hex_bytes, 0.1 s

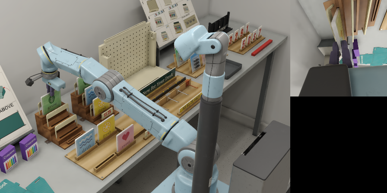R -404 960 1483, -11 99 8, 77 14 -62, 7. Base. Camera 2017, 0 55 83, 100 -1 0

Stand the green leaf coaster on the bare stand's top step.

7FF7F781480B8017FFFFF800800800
